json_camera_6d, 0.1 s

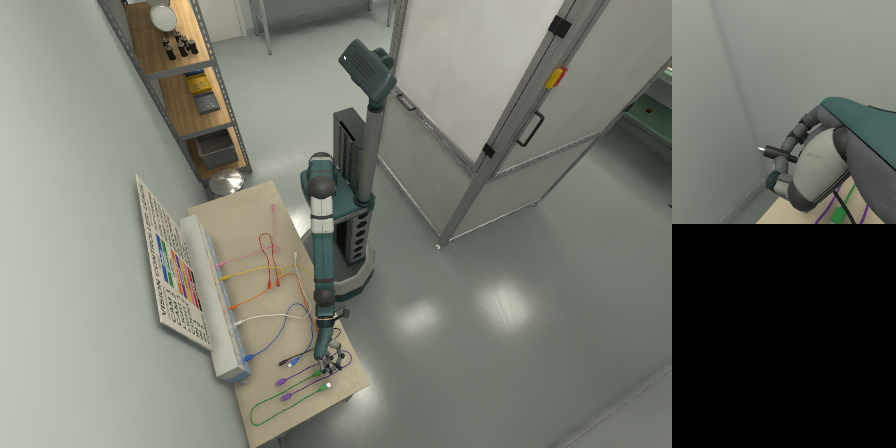R 6 472 1013, 55 82 17, -67 55 -50, 1, tips 18 36 106, 18 59 107, 7 45 63. Base. Camera 1283, 1 -54 -84
{"arm": {"position": [0.006, 0.472, 1.013], "rotation": [0.503, -0.162, -0.849, -0.669, 0.549, -0.501], "gripper": 0.001, "thumb": [0.018, 0.036, 0.106], "index": [0.018, 0.059, 0.107], "middle": [0.007, 0.045, 0.063]}, "base": [0.000, 0.000, 0.000]}

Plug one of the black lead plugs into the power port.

{"arm": {"position": [0.002, 0.458, 0.993], "rotation": [0.474, -0.181, -0.862, -0.685, 0.539, -0.490], "gripper": 0.000, "thumb": [0.018, 0.039, 0.104], "index": [0.019, 0.056, 0.106], "middle": [0.007, 0.045, 0.063]}, "base": [0.000, 0.000, 0.000]}
